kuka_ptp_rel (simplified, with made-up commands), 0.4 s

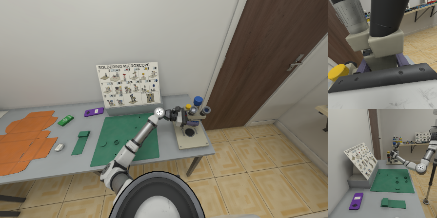R joints -56 46 85 110 64 61 64, 635 -254 164, -19 -97 -17, -98 20 0, 58. Torso joints 635. Base. Camera 250 -11 678, 69 -9 -72, -13 -99 0

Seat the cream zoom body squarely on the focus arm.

PTP_REL {A1 -2.15, A2 -0.14, A3 1.25, A4 3.03, A5 2.69, A6 -3.54, A7 -3.19}
GRIP(47.9)
